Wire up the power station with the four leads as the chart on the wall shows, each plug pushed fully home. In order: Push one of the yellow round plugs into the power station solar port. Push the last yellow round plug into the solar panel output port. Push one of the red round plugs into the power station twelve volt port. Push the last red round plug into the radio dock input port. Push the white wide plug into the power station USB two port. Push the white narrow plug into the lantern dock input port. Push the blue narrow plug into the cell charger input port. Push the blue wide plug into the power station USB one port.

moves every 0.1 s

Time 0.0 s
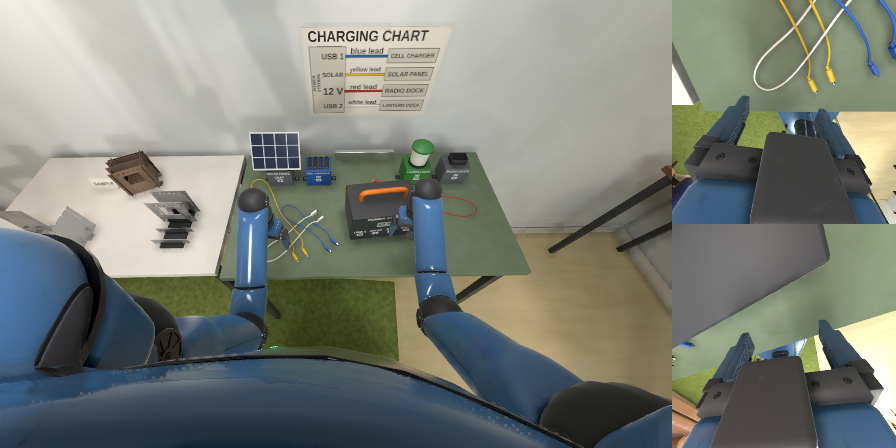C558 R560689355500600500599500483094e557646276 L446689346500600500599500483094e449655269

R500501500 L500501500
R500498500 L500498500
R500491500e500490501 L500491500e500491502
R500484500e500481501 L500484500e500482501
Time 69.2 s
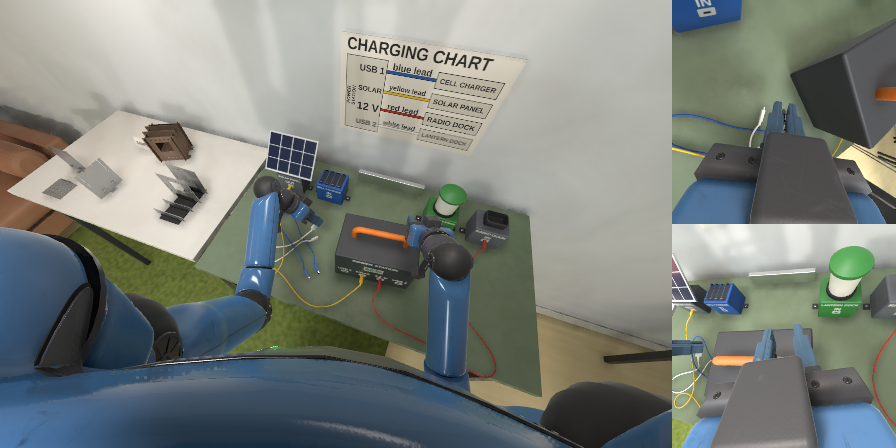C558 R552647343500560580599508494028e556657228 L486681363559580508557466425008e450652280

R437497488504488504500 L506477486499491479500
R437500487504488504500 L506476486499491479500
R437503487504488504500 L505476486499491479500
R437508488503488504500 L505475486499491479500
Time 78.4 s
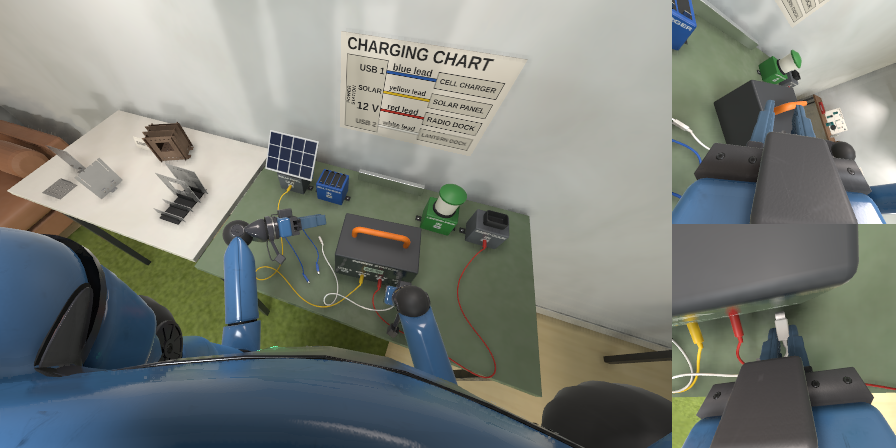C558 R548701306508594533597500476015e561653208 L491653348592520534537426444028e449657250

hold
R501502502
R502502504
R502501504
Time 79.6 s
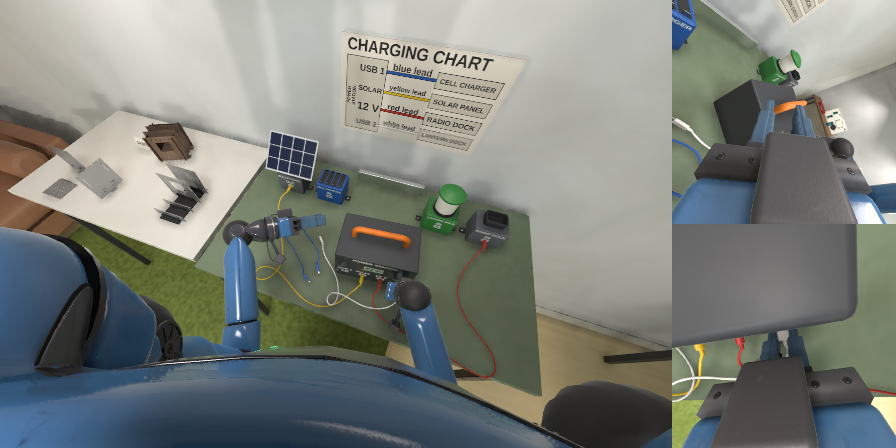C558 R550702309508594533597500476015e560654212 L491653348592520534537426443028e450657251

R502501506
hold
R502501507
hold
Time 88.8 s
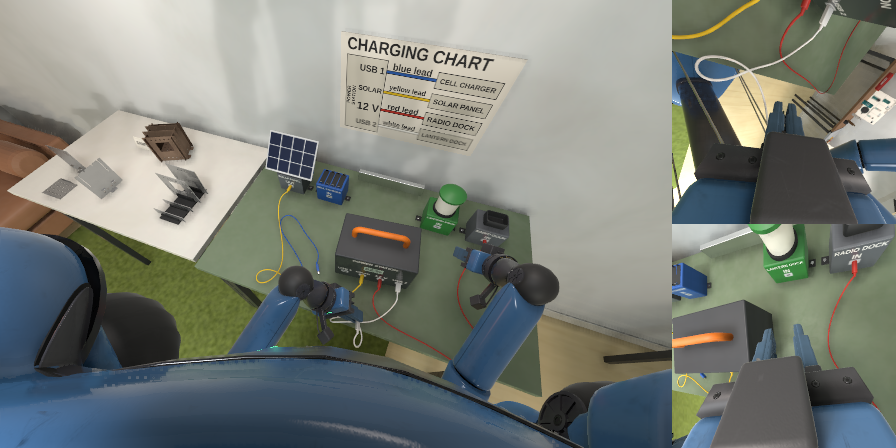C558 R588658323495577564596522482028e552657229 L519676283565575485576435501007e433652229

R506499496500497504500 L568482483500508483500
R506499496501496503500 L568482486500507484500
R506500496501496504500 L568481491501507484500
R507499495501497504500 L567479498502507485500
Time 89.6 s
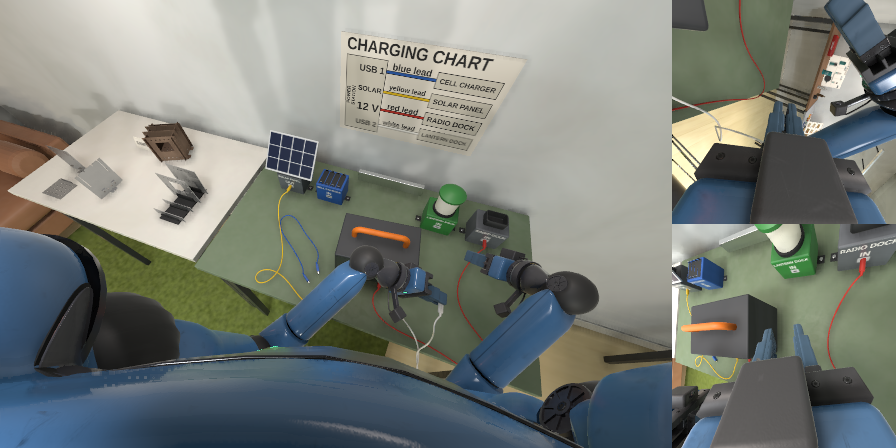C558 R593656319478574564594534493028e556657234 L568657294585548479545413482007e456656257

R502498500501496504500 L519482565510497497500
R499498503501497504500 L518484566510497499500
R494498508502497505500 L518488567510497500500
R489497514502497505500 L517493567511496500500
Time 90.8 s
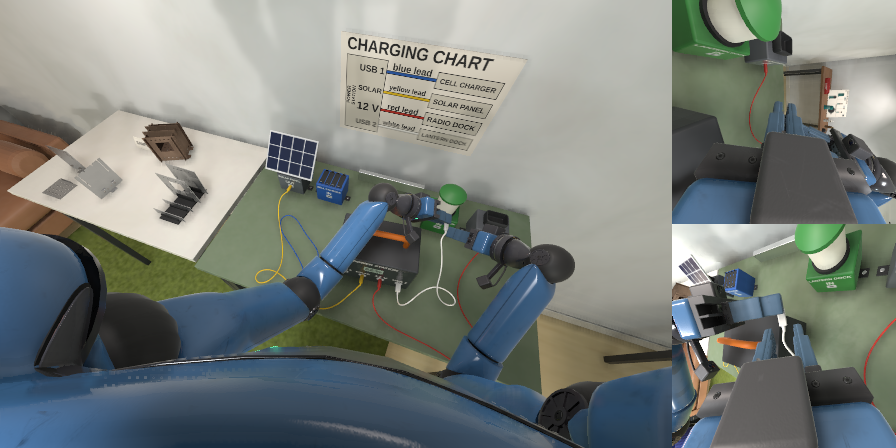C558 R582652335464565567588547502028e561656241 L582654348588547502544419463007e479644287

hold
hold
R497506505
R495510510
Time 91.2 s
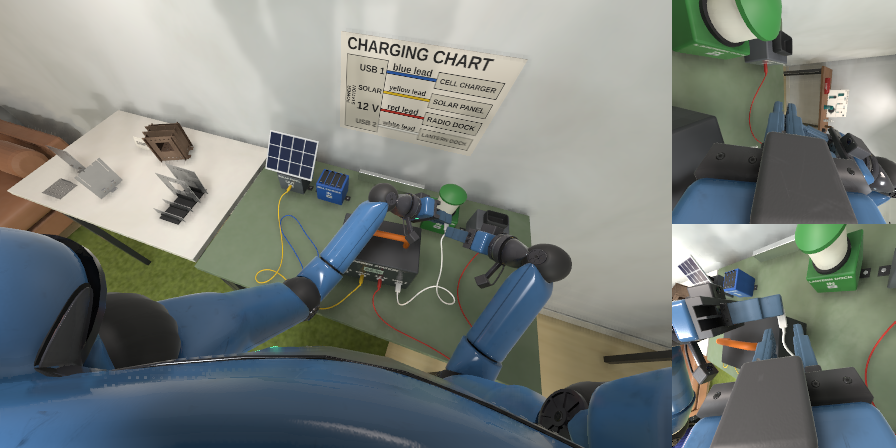C558 R581654337464565567588547502028e561656241 L582654347588547502544419463007e479644287

R494511511
R495510510
R495508508
R497506506
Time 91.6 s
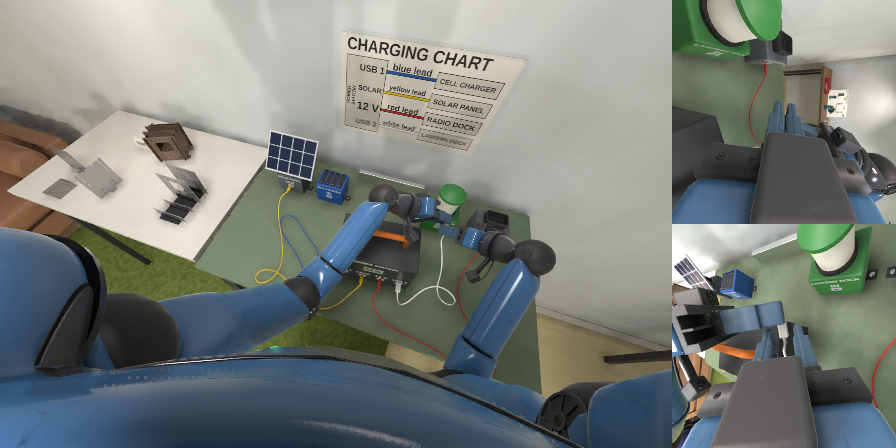C558 R579657341464565567588547502028e561656242 L582654347588547502544419463007e479644287

R498504503
hold
hold
R500501499500500500472
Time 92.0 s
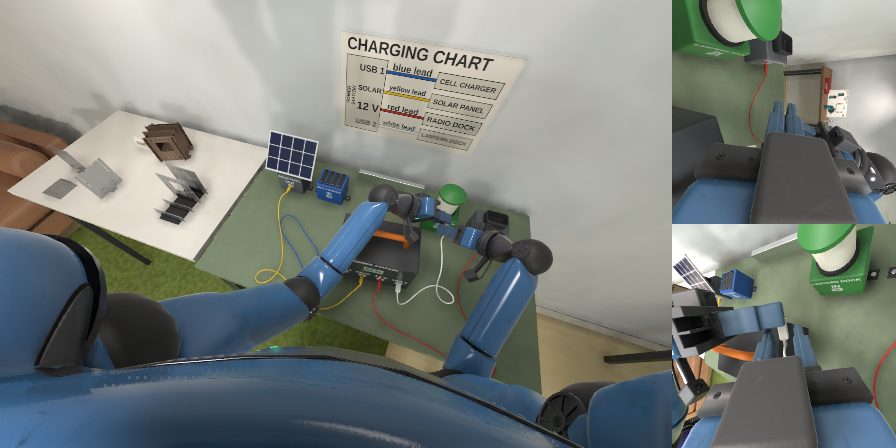C558 R579658341464565567588547502028e561656242 L582654347588547502544419463007e479644287

hold
hold
hold
R500501500
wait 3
L500501500500500500522
hold
hold
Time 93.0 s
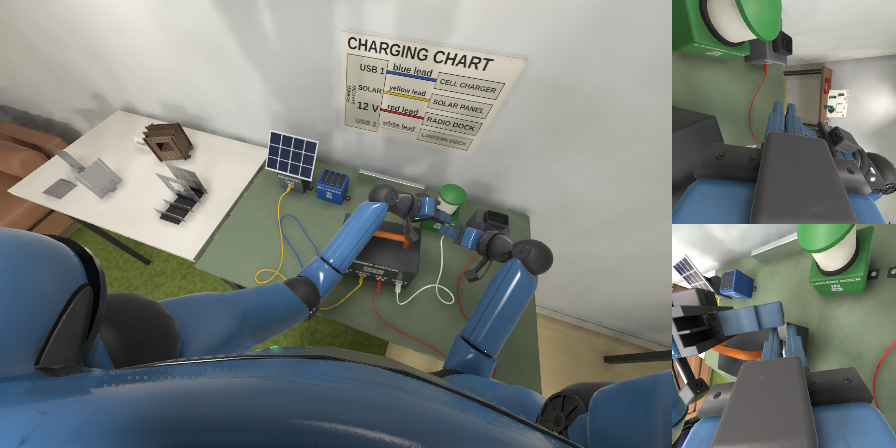C558 R579658341464565567588547502011e561656242 L582654347588547502544419463007e479644287

hold
hold
hold
hold
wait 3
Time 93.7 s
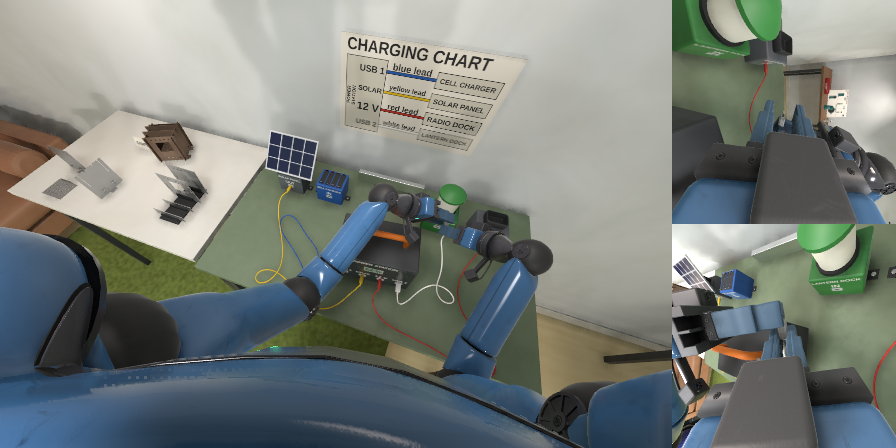C558 R579658341464565567588547502011e561656242 L582654348588547502544419463029e479644287

L495499500
L489496499
R500501500 L483492499
R501502500 L479490500
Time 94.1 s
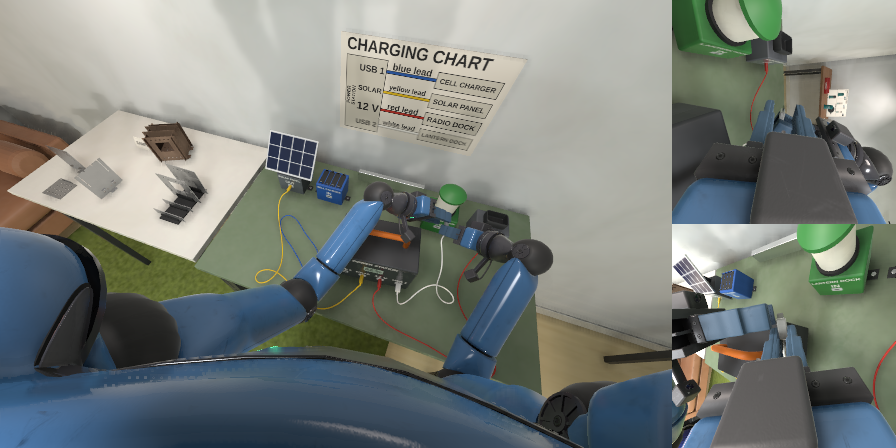C558 R579658341464565567588547502011e561656242 L577651347588547502544419463029e477645286

R505508503498502497500 L475492502502498501500
R509515506494504494500 L471494504505495502500
R514521509491505492500 L461498508507492503500
R518526510489506490500 L451501512509491504500
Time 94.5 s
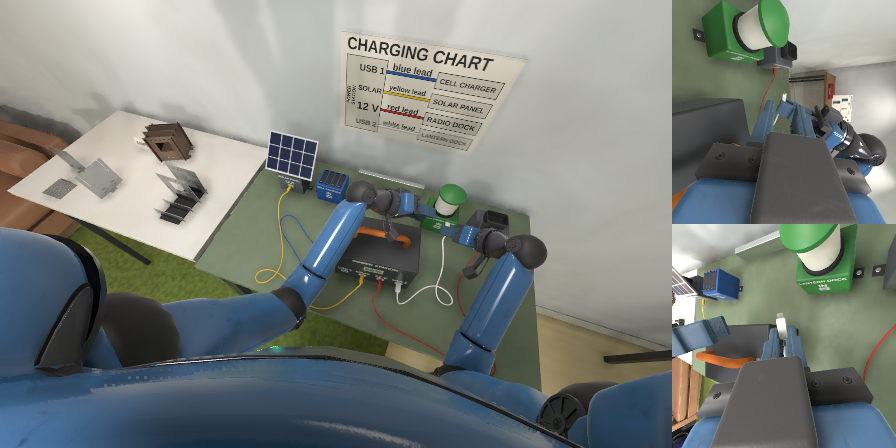C558 R582662343470571564591542496011e562656245 L566648349587549509548422461029e470649281

R520529511488507489500 L445504515510490504500
R521529511487508488500 L443506516510489505500
R521529510487508488500 L443507516510488506500
R520529510488507488500 L443507515509488505500
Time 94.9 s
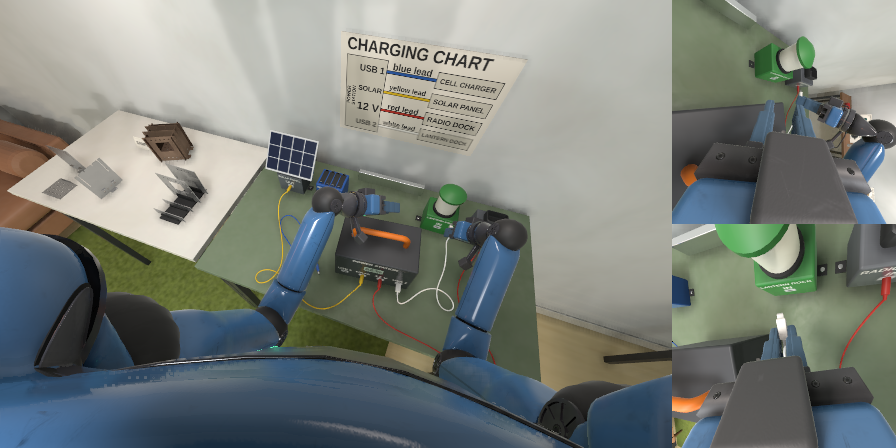C558 R591674348489585551595524480011e564654252 L542649355580552530560431459029e459654271

R519527509489507489500 L446507514509489505500
R517523508489506490500 L451506513508490505500
R514518506491505492500 L462505511507492504500
R510513504494504495500 L473505508505494503500
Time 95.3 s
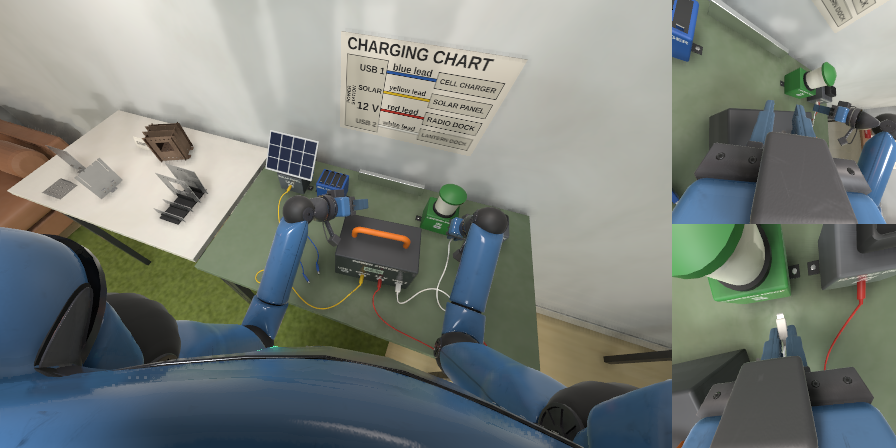C558 R599686352509593535595503468011e566652260 L518652361569552550572442461029e453656263

R505507502497502497500 L485503504
L495501501501499501500
hold
hold
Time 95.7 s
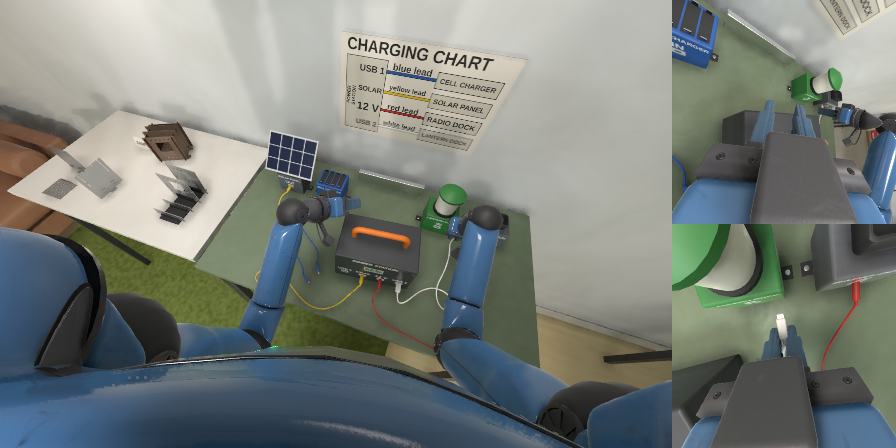C558 R600687353512594532594500466011e566652261 L514652362567552553574444462029e452656261

hold
hold
R489513504
R479523508
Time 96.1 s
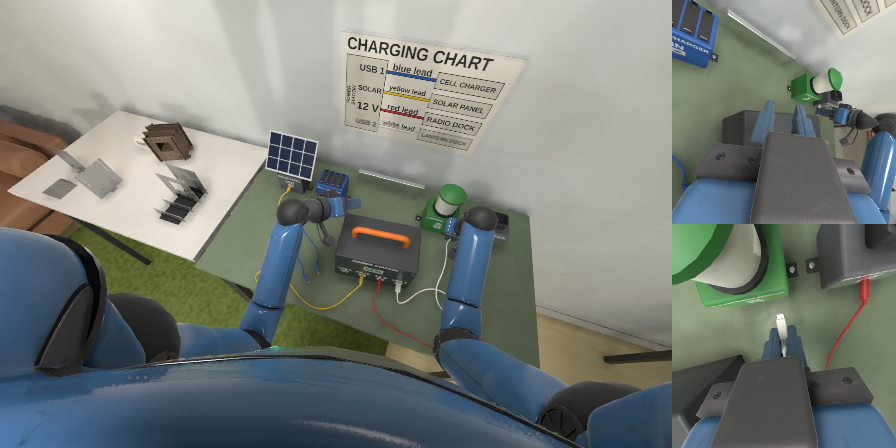C558 R597691354512594532594500466011e565652261 L514652362567552553574444462029e452656261

R480524510
R485520510
R490516510
R495513510
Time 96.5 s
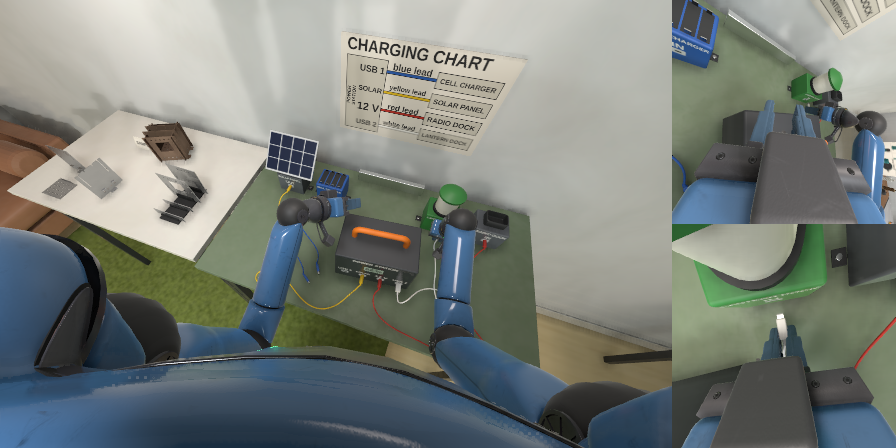C558 R591699358512594532594500466011e563652262 L514652362567552553574444462029e452656261

R498510510
R500507508
R500504504
hold
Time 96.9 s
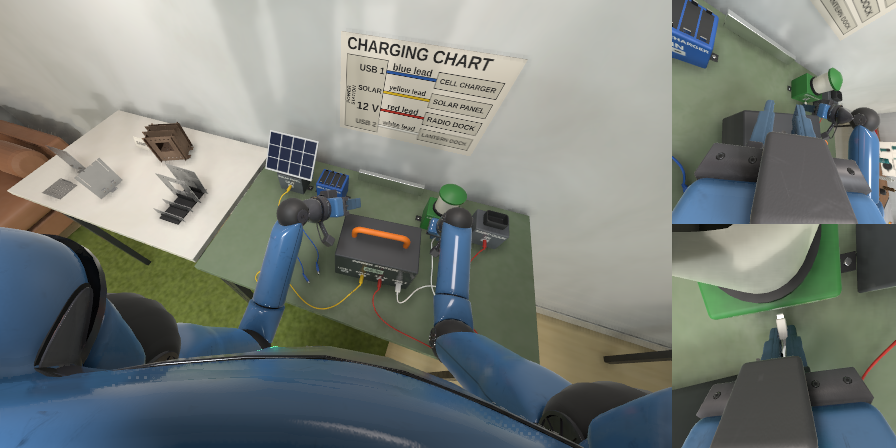C558 R591701361512594532594500466011e564651265 L514652362567552553574444462029e452656261

R500501500
hold
hold
R502501503
R502501506
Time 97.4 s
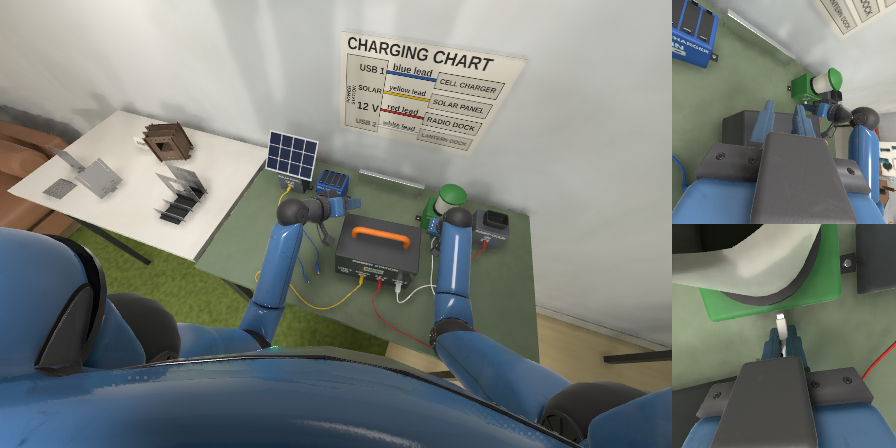C558 R591701362512594532594500466011e564650265 L514652362567552553574444462029e452656261

R502501507
R502501506
R503501506
R503501507501500500500 L501502501
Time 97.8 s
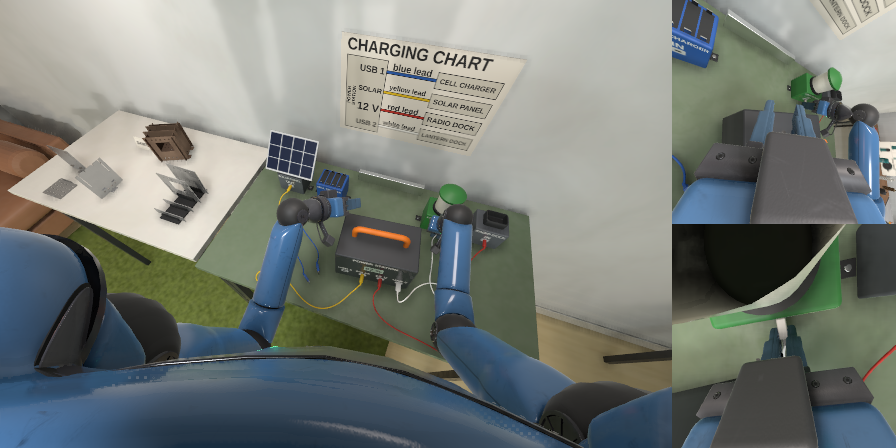C558 R592701364511594531594500466011e565650268 L514652362567552553574444462029e453656262

hold
hold
R503501507
hold
R503501507
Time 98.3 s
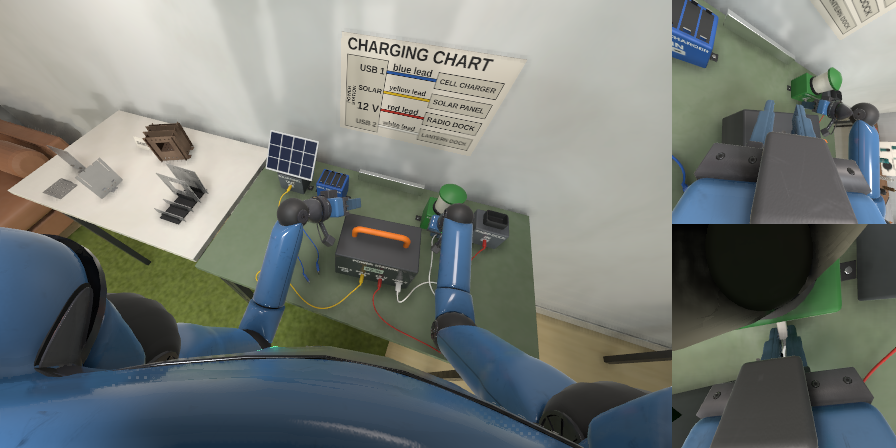C558 R592701364511594531594500466011e565649269 L514652362567552553574444462029e452656262

hold
R502501507
R503501507
hold
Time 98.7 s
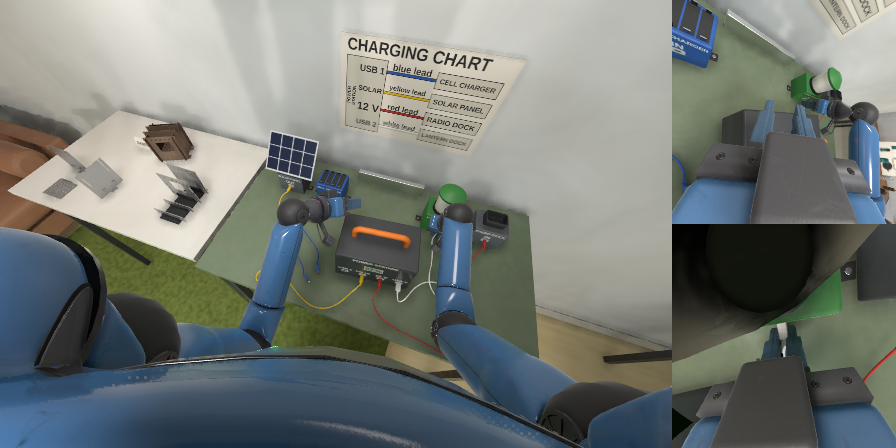C558 R592701365511594531594500466011e565649270 L514652363567552553574444462029e453656262

hold
R501502501501500500500
R500502501501500499517
R500501501501500499500
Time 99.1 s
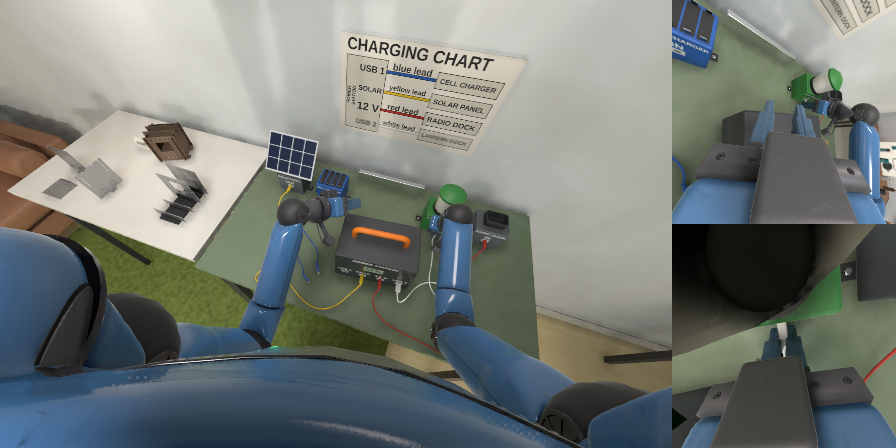C558 R592701364512594532594500466011e565649268 L514652362567552553574444462029e452656261

hold
hold
hold
hold
R499497497
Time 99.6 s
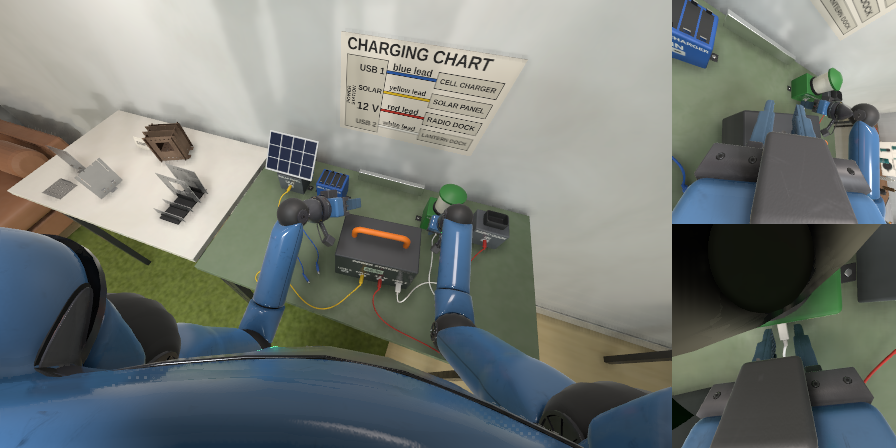C558 R592701364512594532594500466028e565649268 L514652362567552553574444462029e452656261

R498491494
R497485491
R495480489 L498500500
R492476491499498502500 L492498502501498500500
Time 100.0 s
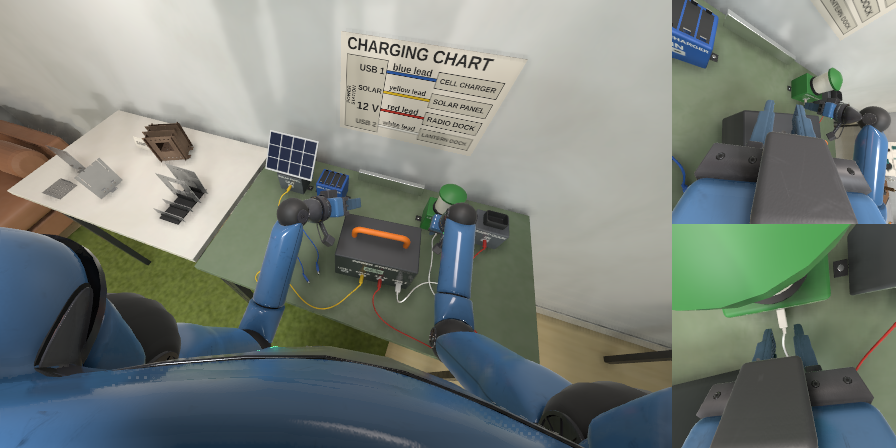C558 R591694360512594532594500466028e563651264 L514652362567552553574444462029e452656261

R487473496498496505500 L484496504502496501500
R477468504498494506500 L476494506502494502500
R466463512498492506500 L471492508503493502500
R456464515498490505500 L469491509503493502500
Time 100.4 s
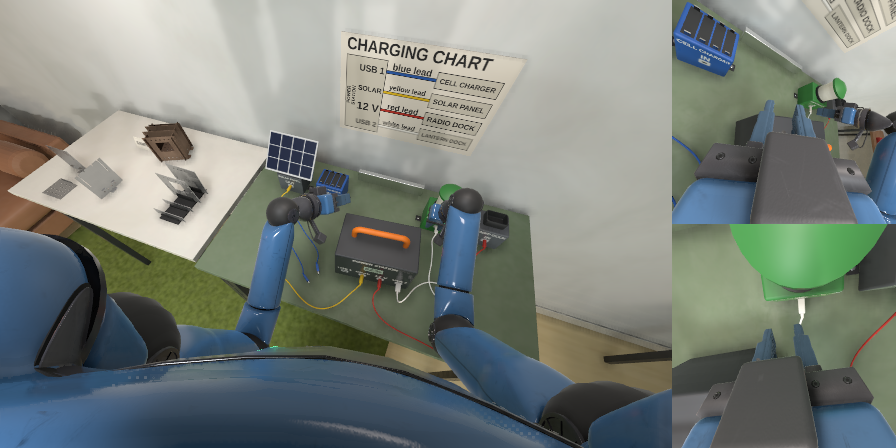C558 R583682361503595531596506473028e563649269 L506650364562552559577447466029e451656260

R448468515498489504500 L469491509503493502500
R443473511497489504500 L470491508503493502500
R442477507498490503500 L472492507503493502500
R440481504498490503500 L472492507503494503500
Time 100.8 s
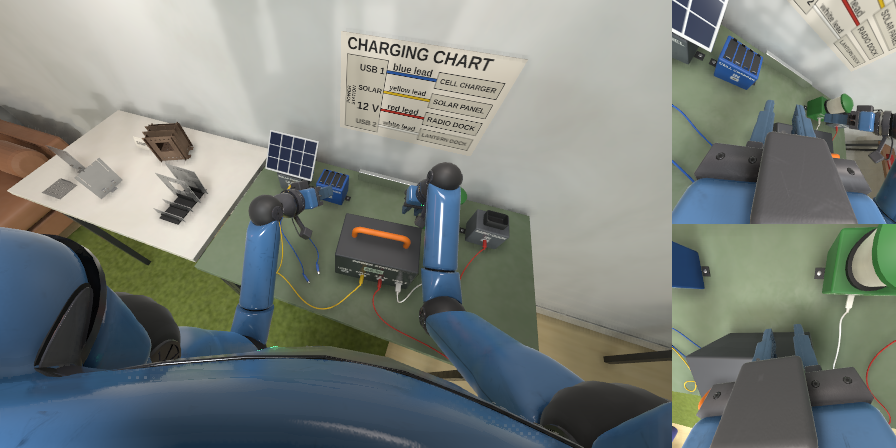C558 R557667366492596527599511490028e558645277 L491645368553550568583451472029e450656259

R439484501498489503500 L472491507503494503500
R438488498498489502500 L473491508503493502500
R437491495498489502500 L473492507503493502500
R438495491497488502500 L472492507503493502500
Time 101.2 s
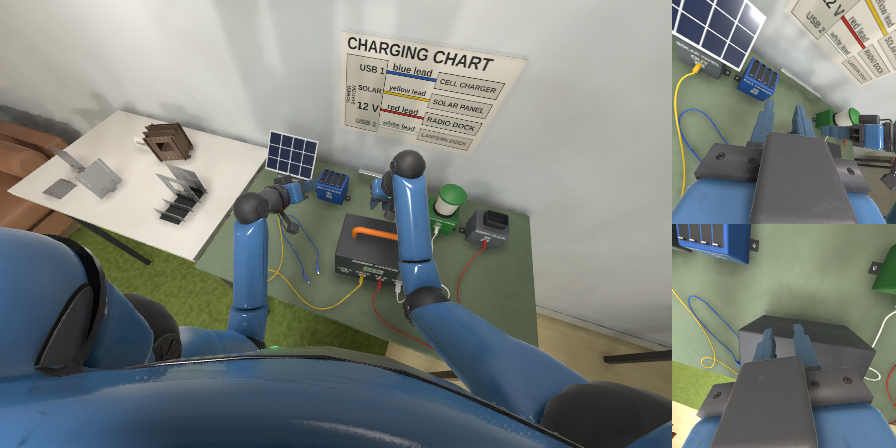C558 R529661365485596522599514506028e548642282 L479640371544549575587455478029e449656259

R439497487497488501500 L471491507503493502500
R440501482497488501500 L471491507503493502500
R442505478496489501500 L471491507503493502500
R447513471495489500500 L471491507503493502500
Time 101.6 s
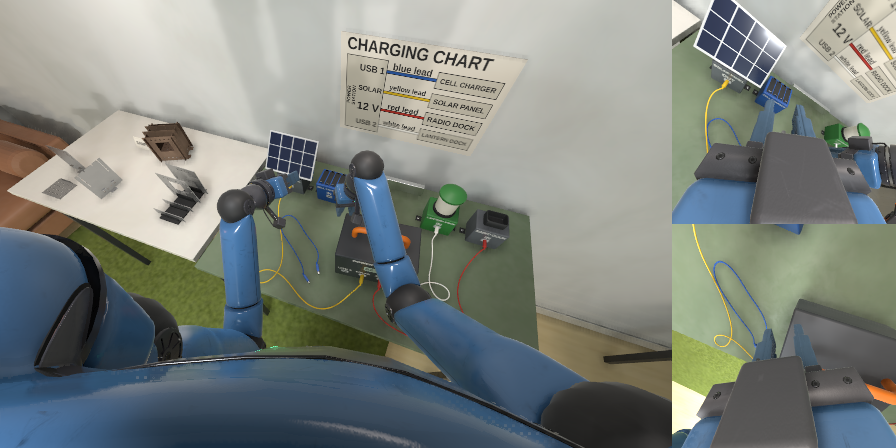C558 R503661358481597514596516522028e538641282 L466636375535546582590458486029e449656261

R453521465495489499500 L470491506503493503500
R461529460495489497500 L470490506503493503500
R468534458495489496500 L470490507503493502500
R475538457495489496500 L470490507503493502500
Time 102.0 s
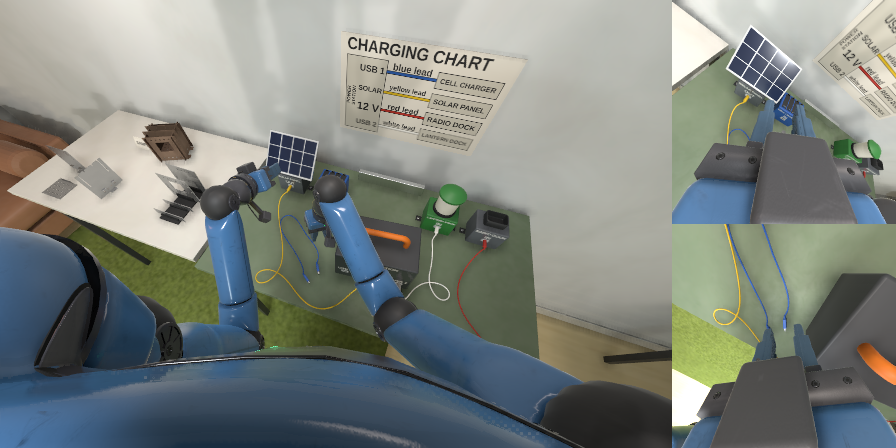C558 R487671343483598505592514535028e532644274 L454632377525544586592462492029e447656264

R479540458496490495500 L471491506503493503500
R484541461498490493500 L472491506503493503500
R488538467500491492500 L473491506503494502500
R492532475501493493500 L477493505502495501500
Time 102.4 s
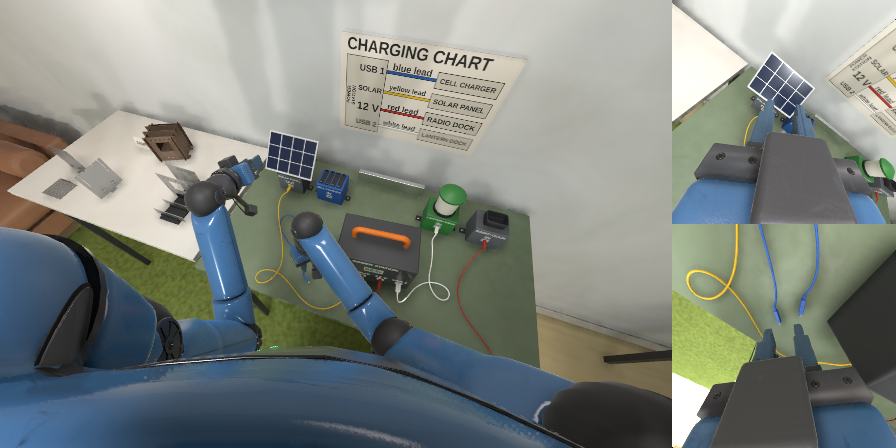C558 R478690324494600499586506550028e530648264 L440627380514541590594466501029e446655267

R495524484502495494500 L483496503501496501500
R498513492501497497500 L491498502501497501500
hold
hold
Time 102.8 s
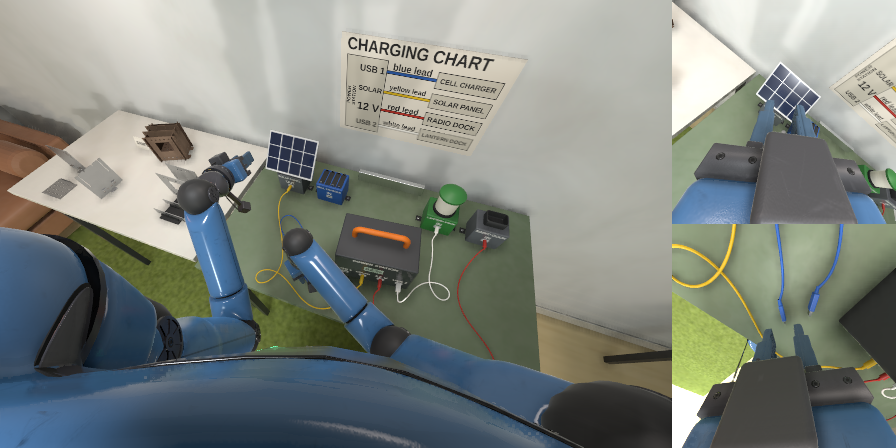C558 R477696320500600500584500555028e530649261 L435625381510539591594467504029e445655268

hold
R501515498500501500500
R501528496
R501528497500501500500
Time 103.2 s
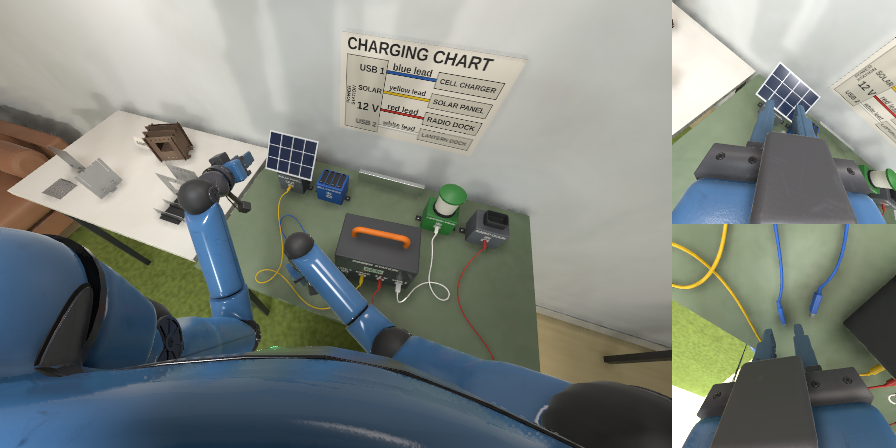C558 R477700319500600500584500554028e531649260 L435625381510539591594467504029e445655268

R501520499
R500514500
R500510501
hold
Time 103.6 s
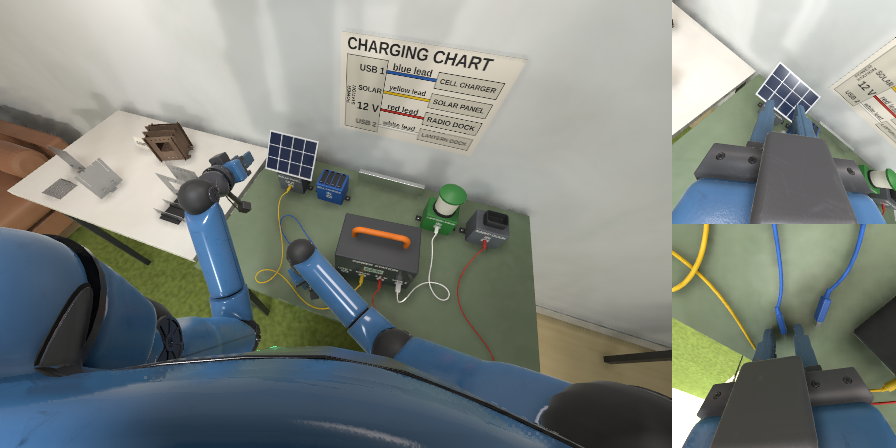C558 R477708319500600500585500553028e531649260 L435625381510539591594467504029e445655268

R500502500
R499501500500500500472
hold
R500501500
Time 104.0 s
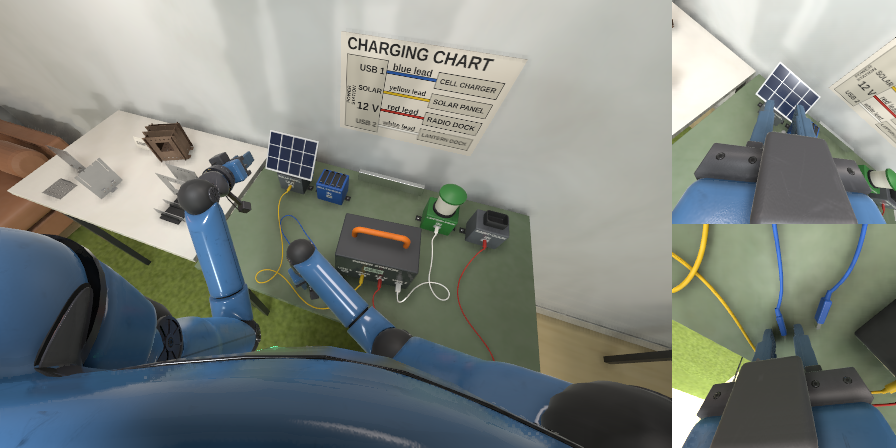C558 R477708319500600500585500553028e531649260 L435625381510539591594467504029e445655268

hold
hold
hold
hold
hold
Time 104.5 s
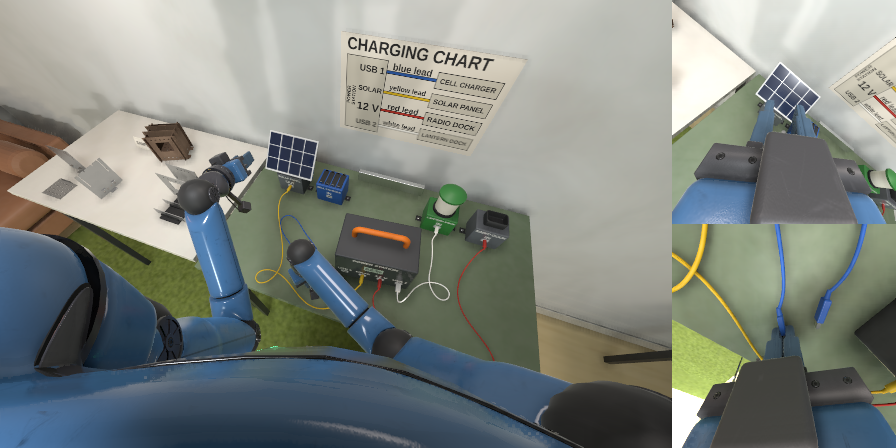C558 R477708319500600500585500553006e531649260 L435625381510539591594467504029e445655268

R500497500
R500492500
R500488500
R500485501500499500500 L501502500500501500500
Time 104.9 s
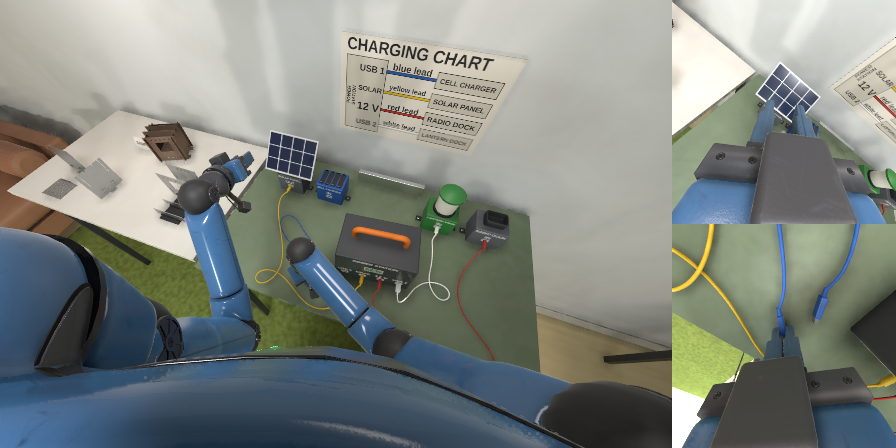C558 R477705319500600500585500553006e531649260 L435625381510539591594467504029e445655268

R500484506499494501500 L504508500498505500500
R501485512497488503500 L508515500496509499500
R503484524496481504500 L512522501494513498500
R505481535497476504500 L516528501493517498500
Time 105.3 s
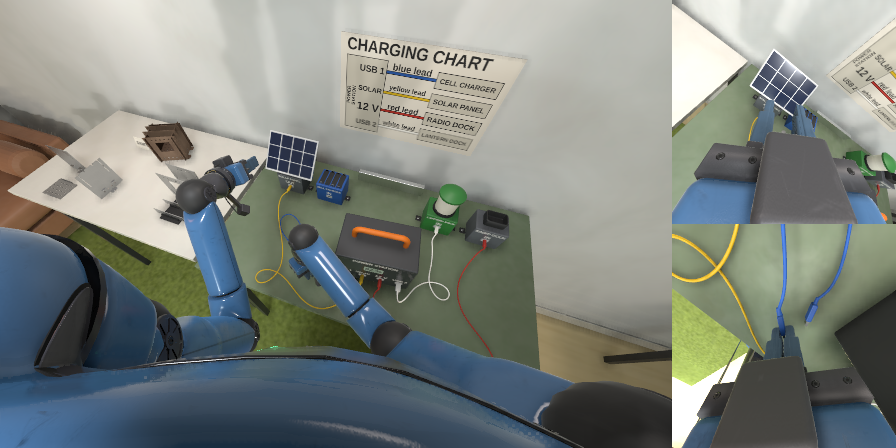C558 R478697325496600496574506567006e530647265 L439631382522544587594465494029e444655269

R506479542501473501500 L519532501492521498500
R505479545505471499500 L519534500492522497500
R502480544510470497500 L519533499492523497500
R500482541513471495500 L518533497492523497500
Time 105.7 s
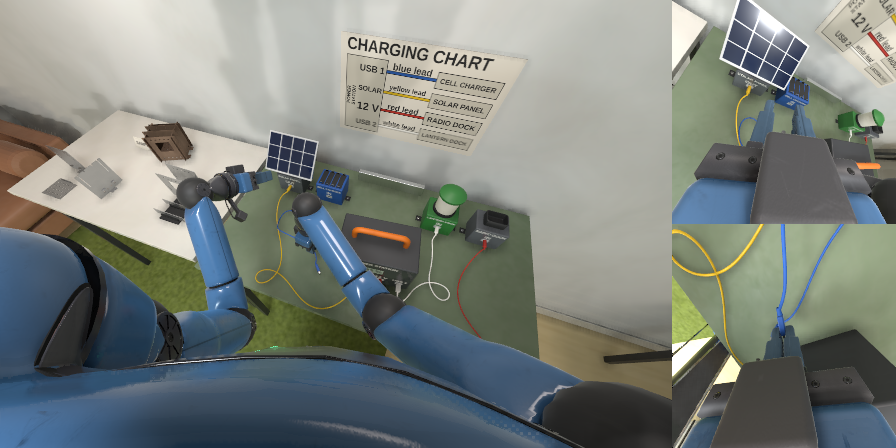C558 R480688343498600501538500592006e526640277 L447645381550552569586459469029e441654273

R499485538516472494500 L517531496492522497500
R499488536517473495500 L517530496492521497500
R500492533518473496500 L517529497493521497500
R502494531520474496500 L517529496493520497500
